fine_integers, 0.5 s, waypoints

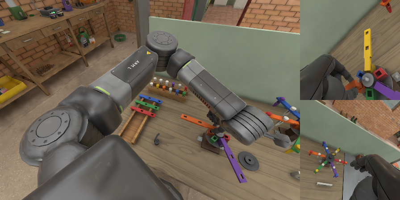R 416 -287 510, 0 0 -100, 100 0 0, 96, tips 15 -12 123, 21 106 124, 4 106 125, -13 107 122, -28 104 102. L 409 43 135, -4 11 -99, -94 -35 0, 4, tips 15 -32 124, 16 -58 125, 7 -45 63, -10 -43 56, -22 -42 51. Base. Head 45 48. Camera 59 54 586, 45 47 -75, 71 -71 -2
41563,-28733,50976,22220,22193,8,9600,1493,-1202,12307,2112,10564,12425,394,10632,12533,-1255,10667,12163,-2815,10435,10223,40924,4308,13508,-25277,17458,1463,399,1497,-3238,12368,1582,-5756,12536,665,-4517,6310,-976,-4268,5554,-2195,-4150,5079,0,0,0,7859,8387

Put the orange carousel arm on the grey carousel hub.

41564,-28693,50982,22215,22193,0,9600,1492,-1201,12307,2112,10562,12425,393,10631,12533,-1256,10666,12164,-2816,10434,10224,40778,4551,13511,-25279,17460,1467,0,1797,-5138,11768,1890,-3933,11815,661,-4521,6303,-985,-4288,5525,-2160,-4151,5081,1,-2,1,7839,8381
